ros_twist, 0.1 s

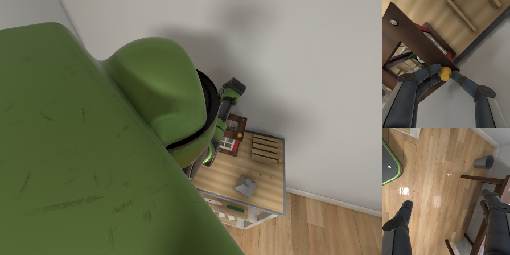R 339 -316 111, 40 -15 -90, 85 -31 43, 126, tips 0 -75 146, 12 74 147, -12 74 147. L 484 621 212, 0 -6 -100, 3 100 -6, 17, tips 0 17 145, 12 -17 146, -12 -17 146. Base. Head 68 55. Camera 61 69 998, 22 54 -82, 93 -38 0

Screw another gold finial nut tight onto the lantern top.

right_twist: {linear: {x: 0.000, y: 0.000, z: 0.000}, angular: {x: 0.00, y: 0.00, z: 0.00}}
right_gripper: {position: 0.126}
right_thumb: {thumb_x: 0.000, thumb_y: 0.000, thumb_z: 0.000}
right_index: {index_x: 0.000, index_y: 0.000, index_z: 0.000}
right_middle: {middle_x: 0.000, middle_y: 0.000, middle_z: 0.000}
left_twist: {linear: {x: 0.004, y: 0.002, z: -0.002}, angular: {x: 0.04, y: -0.01, z: -0.07}}
left_gripper: {position: 0.002}
left_thumb: {thumb_x: 0.000, thumb_y: 0.029, thumb_z: 0.010}
left_index: {index_x: 0.000, index_y: -0.026, index_z: 0.008}
left_middle: {middle_x: 0.000, middle_y: -0.027, middle_z: 0.010}
cmd_vel: {linear: {x: 0.000, y: 0.000}, angular: {z: 0.00}}
head: {pan: 0.00, tilt: 0.00}
